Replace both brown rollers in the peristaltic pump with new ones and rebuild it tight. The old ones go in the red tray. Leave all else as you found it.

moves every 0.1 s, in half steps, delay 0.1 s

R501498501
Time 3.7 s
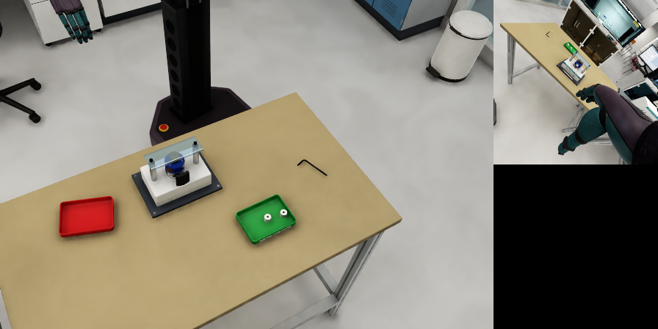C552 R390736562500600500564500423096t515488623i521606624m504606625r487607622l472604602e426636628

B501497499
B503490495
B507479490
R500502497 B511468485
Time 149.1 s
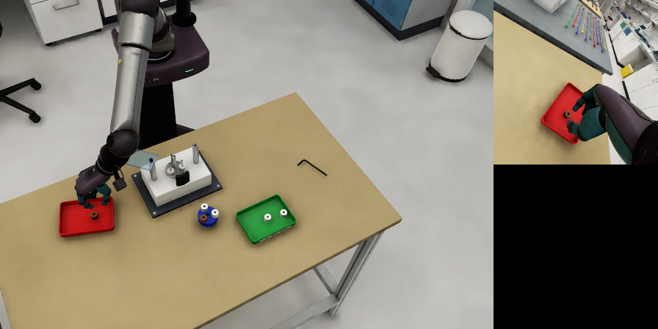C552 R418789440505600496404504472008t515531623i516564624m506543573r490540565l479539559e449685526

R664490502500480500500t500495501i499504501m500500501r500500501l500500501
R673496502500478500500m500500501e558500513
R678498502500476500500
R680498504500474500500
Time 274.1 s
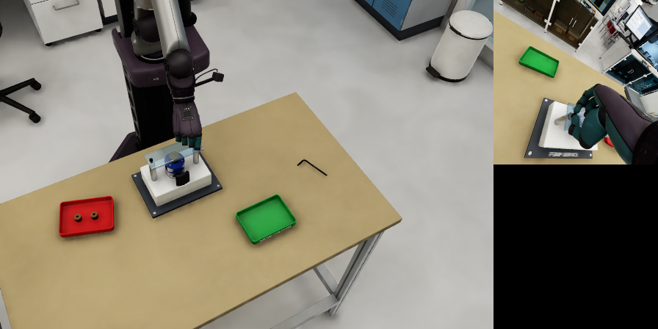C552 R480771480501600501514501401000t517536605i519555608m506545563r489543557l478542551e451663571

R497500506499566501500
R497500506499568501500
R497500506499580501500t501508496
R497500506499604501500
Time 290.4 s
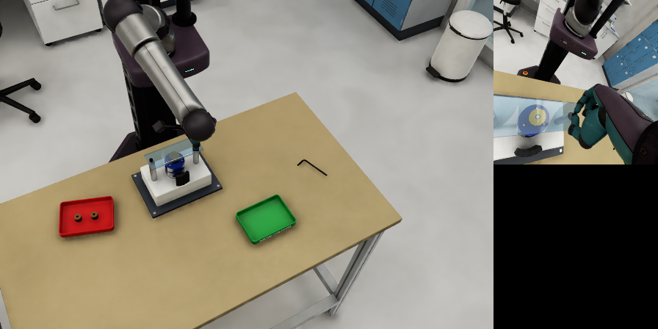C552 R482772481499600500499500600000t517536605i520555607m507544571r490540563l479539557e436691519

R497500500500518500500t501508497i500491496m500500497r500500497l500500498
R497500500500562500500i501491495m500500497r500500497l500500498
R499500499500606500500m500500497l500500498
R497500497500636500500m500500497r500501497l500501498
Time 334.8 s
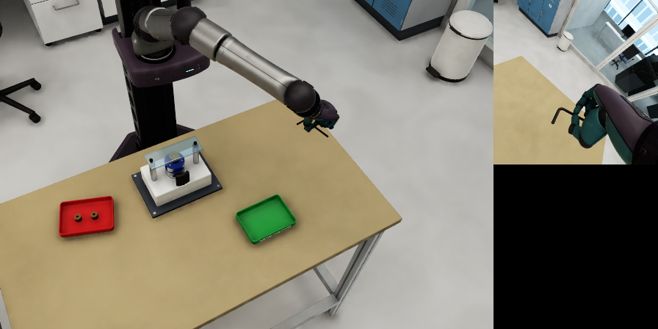C552 R560761489499600501588500547000t518537606i519552608m506545562r490542556l478542551e471695523

R354500479501610501500
R349500479501622501500
R350500481501630501500
R354502479501634499500
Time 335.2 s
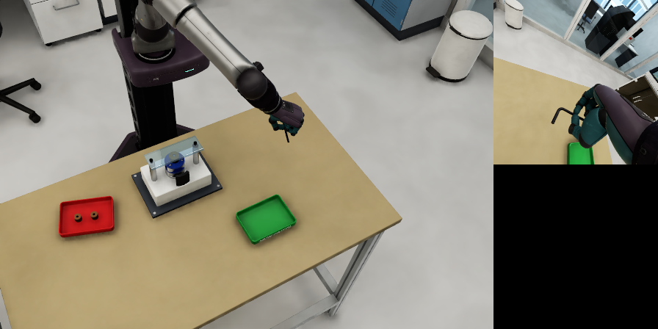C552 R537762485499600503598501482000t518537606i519552608m506545562r490542556l478542551e453675539

R360502479501634499500
R367500481501630499500
R380496482500618500500
R391494485499608499500
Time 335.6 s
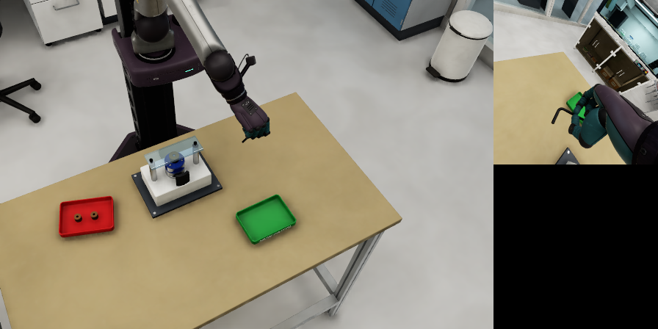C552 R518762482502600504568501427000t518537606i519552608m506545562r490542556l478542551e452665561

R400496485499602499500
R401496486499602499500
R397496485500604500500
R384498483499614501500
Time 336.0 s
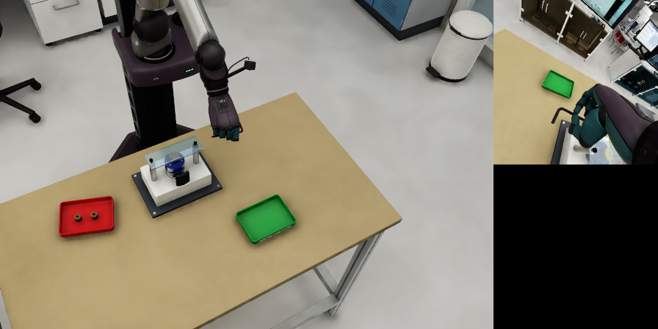C552 R502762480505600502517501401000t518537606i519552608m506545562r490542556l478542551e456663572

R370498478499624501500
R357498476497628503500
R350496475497628503500
R350494475499618504500
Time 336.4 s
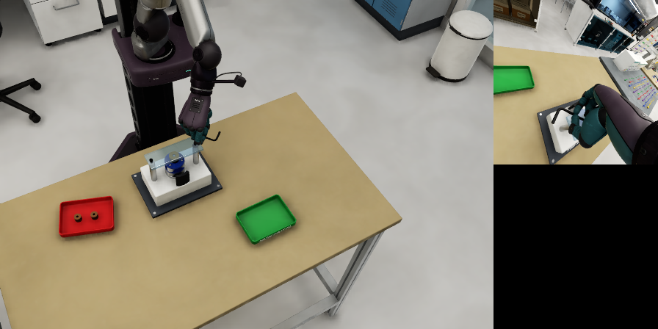C552 R477762476506600498443502418000t518537606i519552608m506545562r490542556l478542551e462664574

R359496478499604504500
R380500482500582503500e549522464
R404508486500560503500
R438526492500538503500
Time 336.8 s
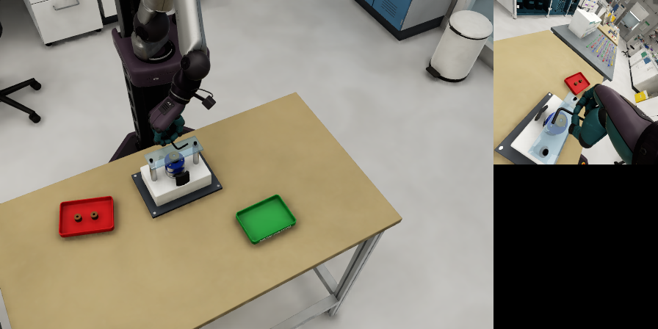C552 R460762473504600495414501448000t518537606i519552608m506545562r490542556l478542551e470667569

R465544496500522503500
R483554500
R492550500
R496534501
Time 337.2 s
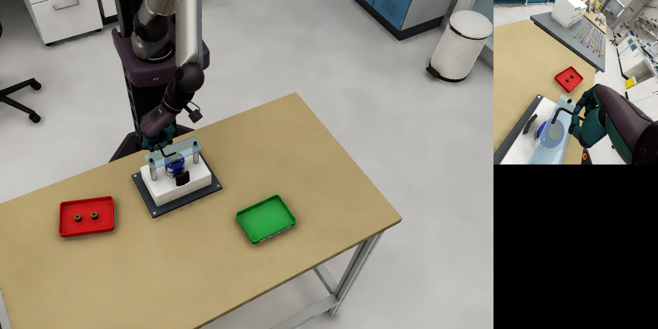C552 R456771472503600495410500457000t518537606i519552608m506545562r490542556l478542551e475671564

Rt501505498i502494496r500501500
hold
hold
hold
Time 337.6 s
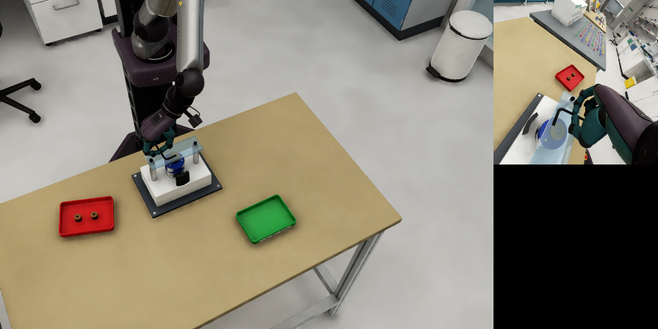C552 R456772472503600495410500457000t518537606i522551608m506545562r490543556l478542551e476672563

hold
R499502501
R497504500
R497508500
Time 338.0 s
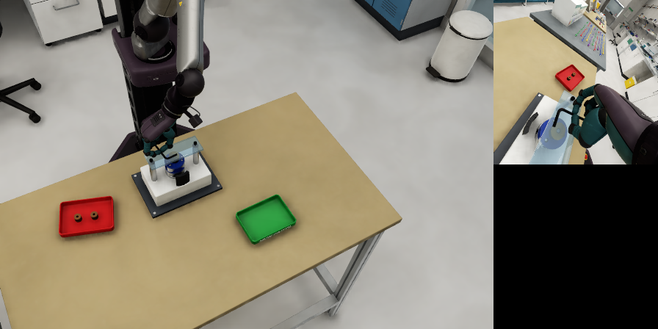C552 R456773472502600495410500457000t518537606i522551608m506545562r490543556l478542551e477672563

R497508500
R499510501
R499498501
hold
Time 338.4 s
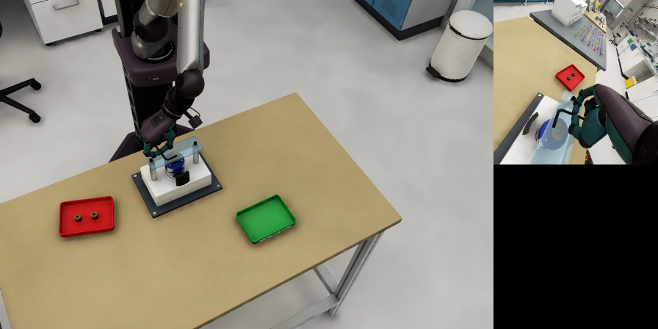C552 R456773472502600495410500457000t518537606i522551607m506545562r490543556l478542551e477672563

hold
hold
hold
Rt502506497
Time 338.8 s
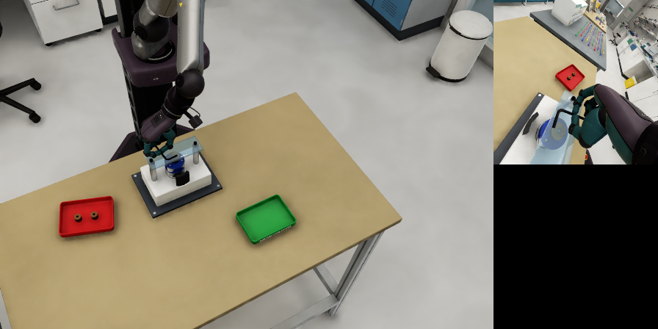C552 R456773472502600495410500457000t518537606i522551607m506545562r490543556l478542551e477672563

Rt501504498i499496497
R497500503t500501500i500499500
Rt500498500i501502500
Rt500496500i501504500
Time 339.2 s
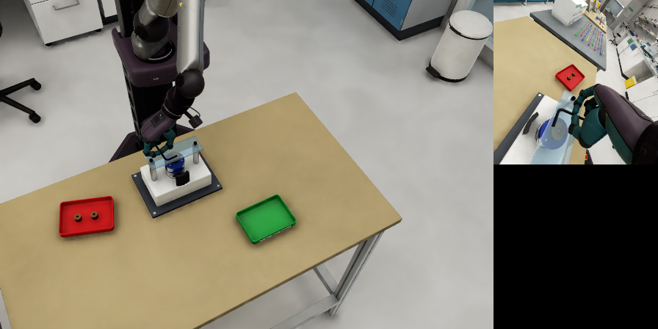C552 R456773472503600495410500457000t518536606i522552608m506545562r490543556l478542551e477672563

Rt500491500i501511500m500499502r500499501l500499501
Ri499510500m500499506r500500503
Rt500496500i497507500r500498506l501498505
Rt500501500m500500506r500499503l501499504
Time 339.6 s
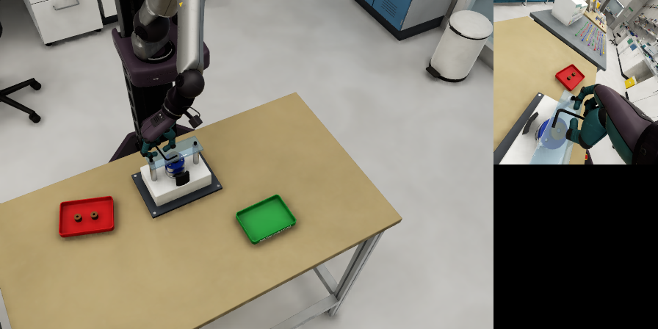C552 R456773472503600495410500457010t518528606i521563607m506544567r490542559l478540553e477672563

R497492500t499500500i497501500m500500507r500498507l501499507
R497478500t500502499i498498499m500500505r500499504l500499504
R497462500t500501500i498500500m500500503r500500502l500500502
R499450501r500500501l500500501
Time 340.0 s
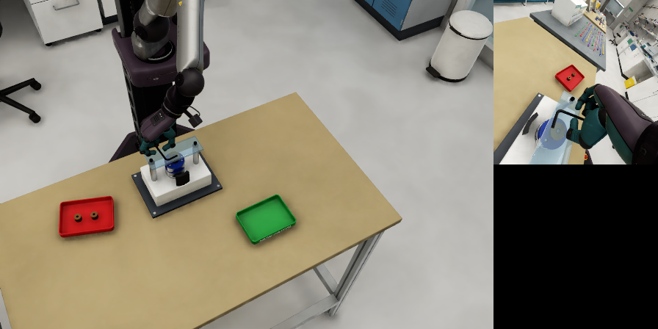C552 R456770472503600495410500457008t518530606i518562607m506544574r490540565l478539559e476671564

R499452501
R496466501
R496482501
hold
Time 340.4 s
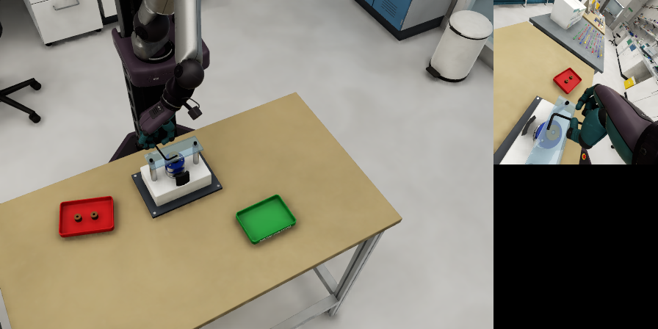C552 R455764472503600495410500457009t518530606i518563607m506544574r490540566l478539559e473669566

hold
R499498501
R499498501500500497500
R490490507508498483500t500501500
R480478514520496463500
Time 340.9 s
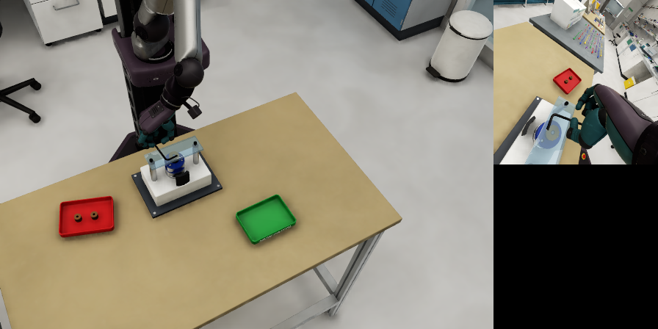C552 R456764472505600496410502456008t518530606i518563607m506544574r490540566l478539559e471669567

R466474520534492440500
R459476524544488422500
R456486524551486409500
R459494521553484404500
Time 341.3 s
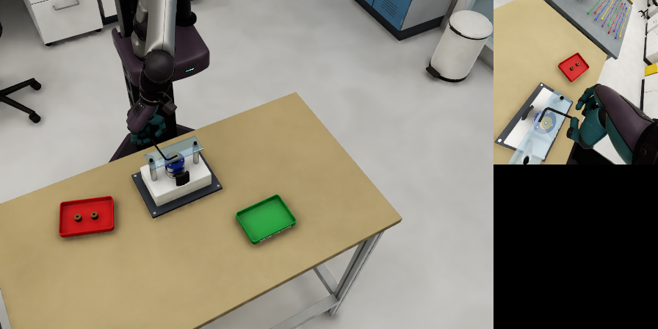C552 R451761477540590518420544458008t518531606i518563607m506544574r490540566l478539559e458666562

R465510516556484401500
R472526511556484401500
R479546504559486401500
R486562497559486404500
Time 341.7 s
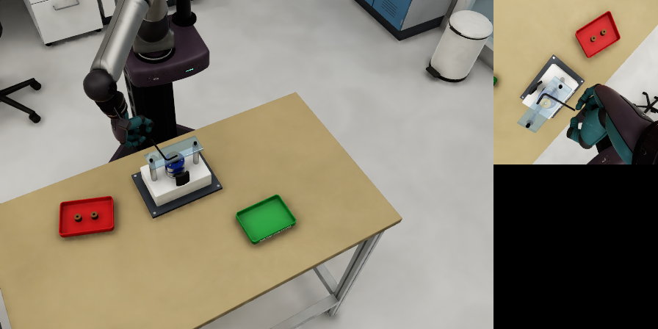C552 R448762480574548546459588475008t518531606i518563607m506544574r490540566l478539559e449674540

R493564493546490425500
R499558493530494453500
R501540496
hold
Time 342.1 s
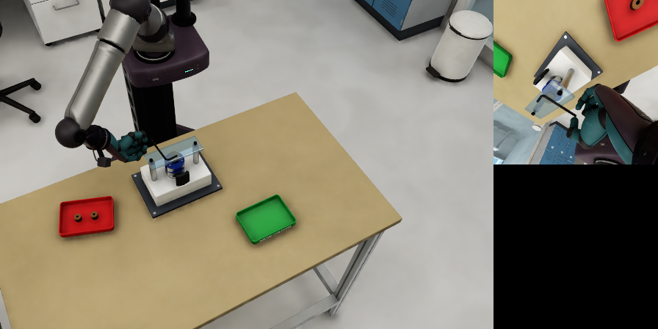C552 R448770479582512556490599494008t518531606i518563607m506544574r490540566l478539559e440689521

R501510501
R500504503501500499500
hold
hold
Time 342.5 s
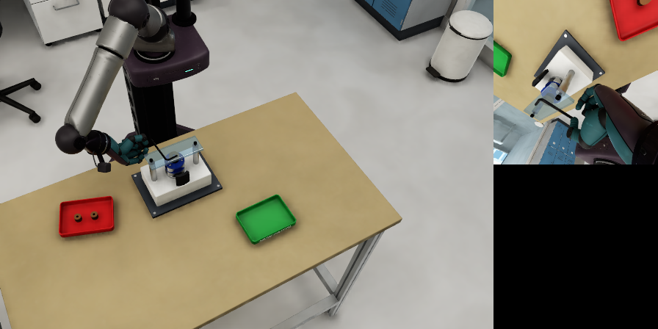C552 R448772479582510556492600495008t518531606i518563607m506544574r490540566l478539559e440690520

R511500508
R520500514
R527502521
R527502521
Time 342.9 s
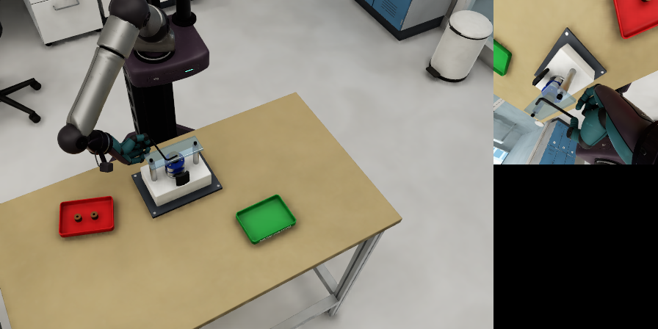C552 R450772480582510556492600495008t518531606i518563607m506544574r490540566l478539559e441689521

R518500515
hold
hold
hold
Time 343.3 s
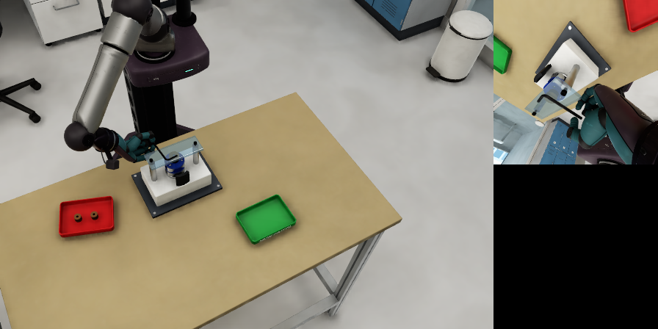C552 R453772482582510556492600495008t518531606i518563607m506544574r490540566l478539559e442688522

R500500503t500504500i501496500
hold
Ri501495500
Rt500502500i500495500
Ri500495500
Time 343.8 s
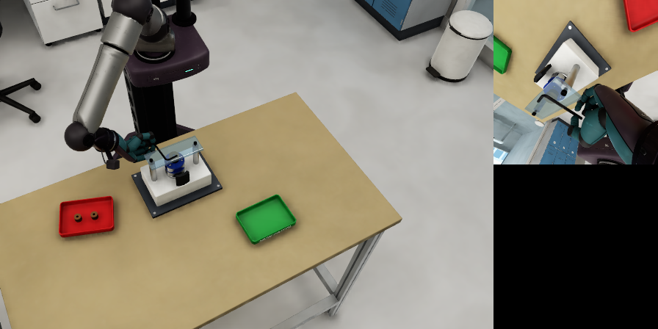C552 R453772482582510556492600495002t518535606i519559608m506544574r490540566l478539559e442688522

Rt500502500i500495500
Rt500497500i501495500
Rt500500499i500498499
Rt501506496i501495496m500500498r500500498l501500498
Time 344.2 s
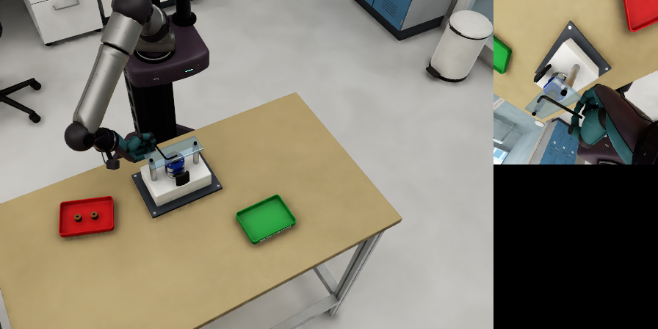C552 R453772482582510556492600495000t518534606i519553608m506544574r490540566l478539559e442688522

Rt501512494i502492494m500500497r500500497
Rt501511494i502491494m500500497r500500497l501500497
Rt501511495i502489494m500500497r500500497
Rm500500497r500500497l501500498
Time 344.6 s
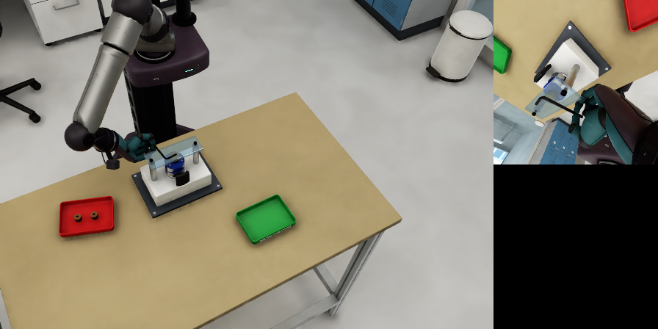C552 R453772482582510556492600495000t518538604i519552606m506544571r490540562l479539556e442688522

Rm500500497r500500497l500500498
Rm500500497r500500497l500500498
hold
Rm500500497r500501498l500501498
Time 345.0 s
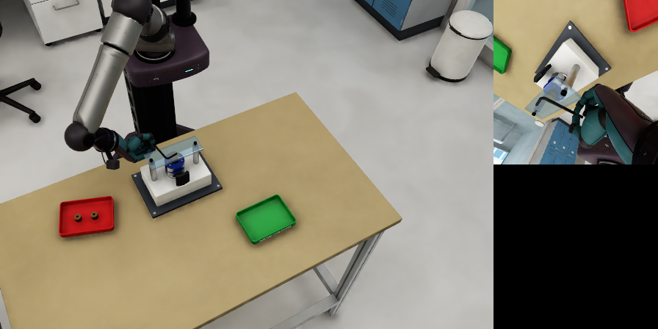C552 R453772482582510556492600495000t517538605i519552607m507544567r490540559l479539554e442688522

R500492503
R500480503m500500497r500501498l500501498
R501460501497494503500
R501436499494484506500
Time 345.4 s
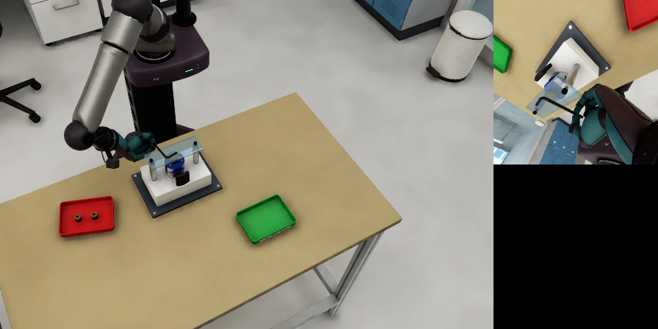C552 R453769482581511557491599494000t517538605i519552607m507544563r490541557l478541552e442687523

R510424493486462514500m500501499r499501499l500501499
R524424487477438523500
R541436481468416527500
R554452477460404526500r500502500e567490521
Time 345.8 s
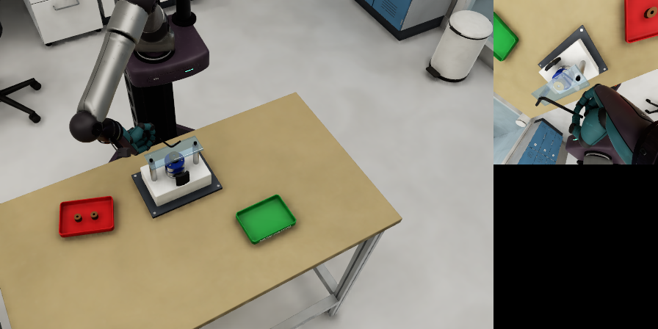C552 R455759481561525575485597481000t517538605i519552607m507545563r490542556l478542551e447683527

R559466477456400521500
R561476479451398516500
R559484480449398509500
R558488484448398502500
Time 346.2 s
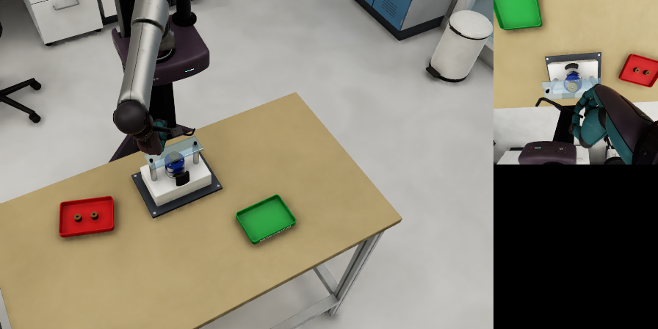C552 R462756478510550586495586450000t517538605i519552607m507545563r490543556l478542551e457680533

R555490487449398495500
R552492490449398486500
R549492490452398480500
R545494491453398473500
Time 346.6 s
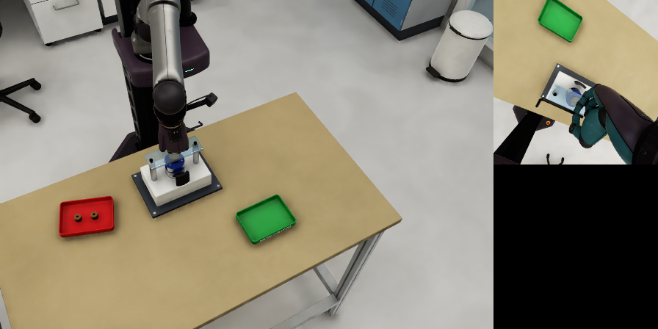C552 R470755474470573562534569436000t517538605i519552607m507545563r490543556l478542551e458674542

R544494493459398468500
R541494493465398462500
R538494490470398456500
R537494489476398453500
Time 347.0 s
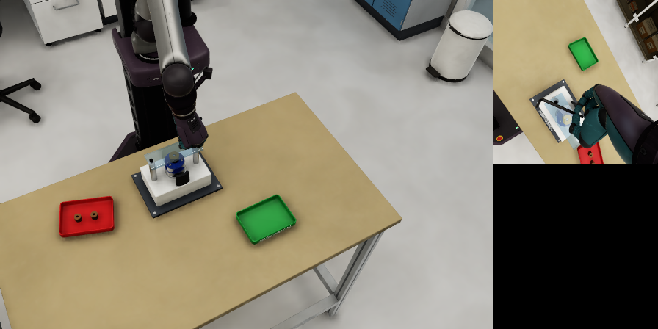C552 R476755471461589524578546457000t517538605i519552607m507545563r490543556l478542551e452669549

R537496486483398449500
R538496484490398448500
R541498479500398446500
R545498474507398448500
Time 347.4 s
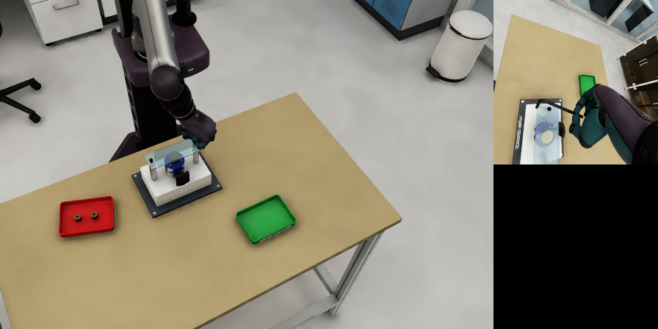C552 R484755468481598501598519506000t517538605i519552607m507545563r490543556l478542551e445672543

R547504470513404450500
R551512469514418458500
R545524474513440470500
R534536483508464483500
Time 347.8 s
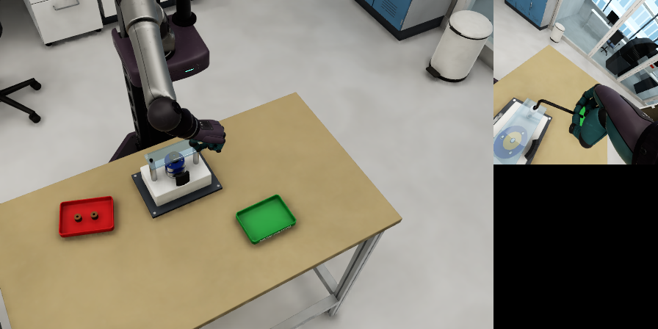C552 R493757463504600504585495552000t517538605i519552607m507545563r490543556l478542551e443685525

R518536493
Re511520483
hold
Rt503510496i503489492
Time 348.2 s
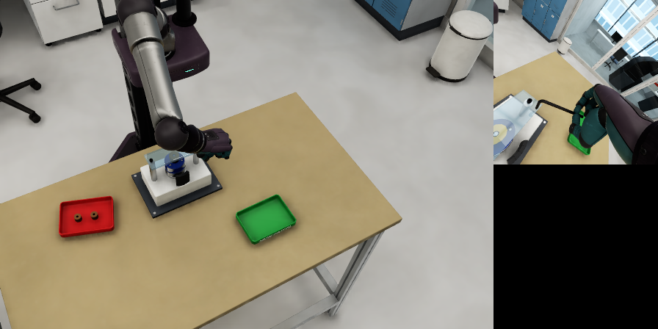C552 R495761462507600506581491558000t517538605i519552607m507545563r490543556l478542551e445690520

hold
R499500501
R499500501503502500500
R496502510507500501500
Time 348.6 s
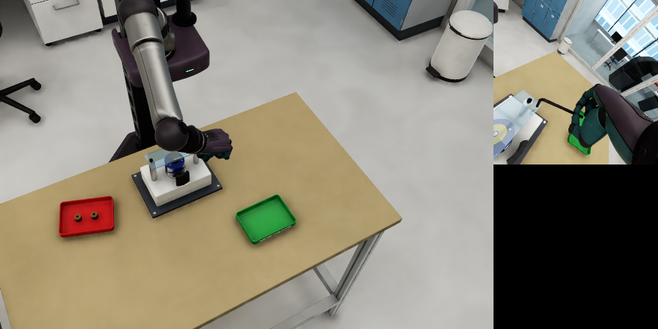C552 R496762462507600507581491558000t518538605i519552607m507545563r490543556l478542551e445690520

R492506517513500504500
R490508524516498504500
R492512525514498506500
R496514521
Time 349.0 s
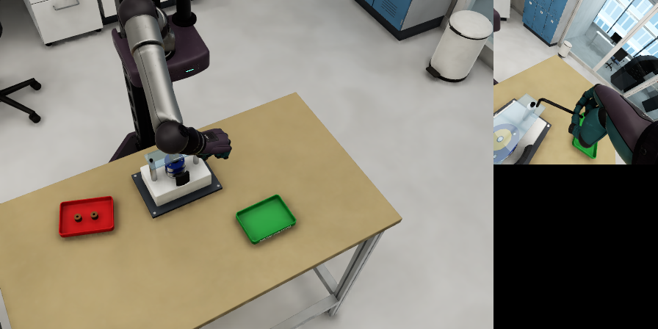C552 R494763465505599514581488557000t518538605i519552607m507545563r490543556l478542551e445691519

R500514514504500501500
R500508508496500493500
R500504506487500487500
R499500504482500482500
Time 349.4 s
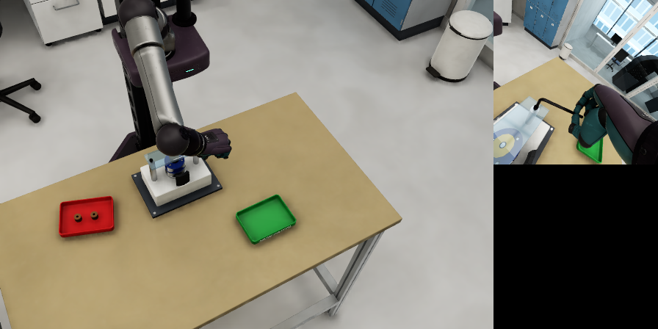C552 R495765466507599513581487557000t518538605i519552607m507545563r490543556l478542551e444690520

R499498504479500482500
R500498503484500484500
hold
hold
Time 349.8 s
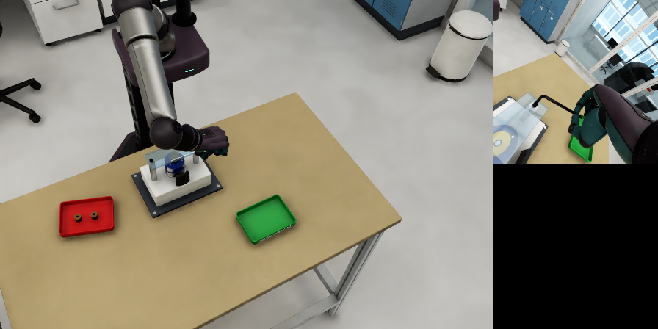C552 R495765466515599504580485559000t518538605i519552607m507545563r490543556l478542551e441687523

hold
R499498501
hold
R497498500500504500500
R493498496500508500500
R490498493500514500500
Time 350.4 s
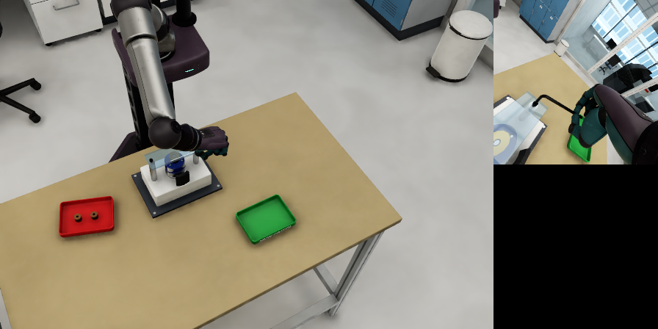C552 R495765466516599504580485558000t518538605i519552607m507545563r490543556l478542551e441687523

R486498494500518500500
R487498496500518500500
R489500494500518500500
R490500493500518500500
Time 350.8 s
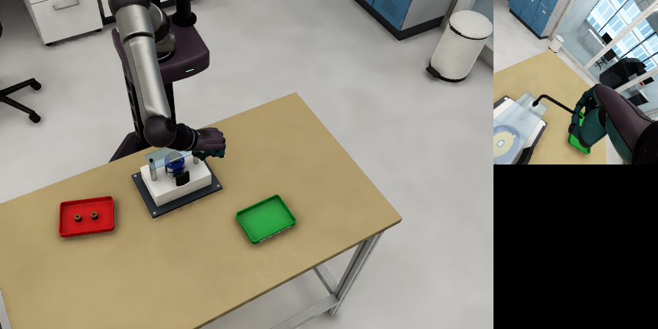C552 R493765465516599502585485550000t518538605i519552607m507545563r490543556l478542551e439685525

R487500496500518500500
R486498497499518501500
R486498494497520500500
R489498494499520499500
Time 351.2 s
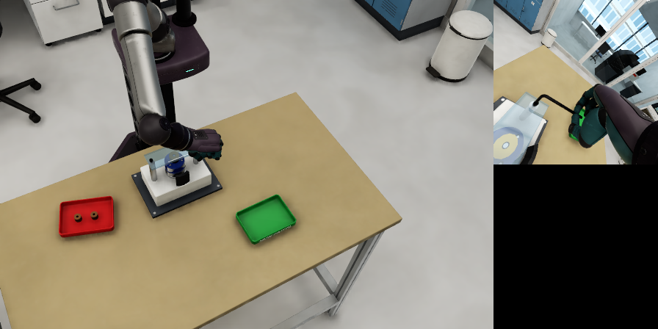C552 R491765464516599501590485542000t518538605i519552607m507545563r490543556l478542551e438683527

R487498496500520500500
R486498497500518500500
R487498496500518500500
R489500494500518500500
